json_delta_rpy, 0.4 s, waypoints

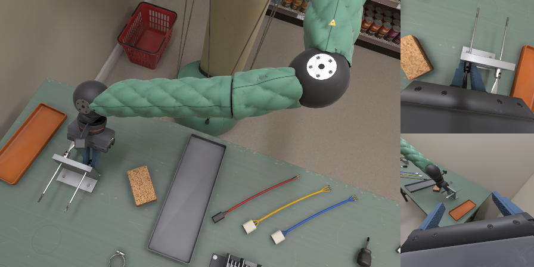R 698 -455 361, 69 68 -23, 71 -58 40, 110. L 886 -37 82, 49 8 -87, 17 -98 1, 16. Camera 993 280 847, -41 -11 -91, -48 87 11

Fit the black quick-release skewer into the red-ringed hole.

{"right": {"position": {"x": 0.6, "y": 0.0, "z": -0.3}, "rotation": {"roll": 0.0, "pitch": -0.1, "yaw": 0.0}}, "left": {"position": {"x": 2.0, "y": 0.3, "z": -0.1}, "rotation": {"roll": 0.0, "pitch": -0.3, "yaw": 0.1}, "grip": 0.40}}
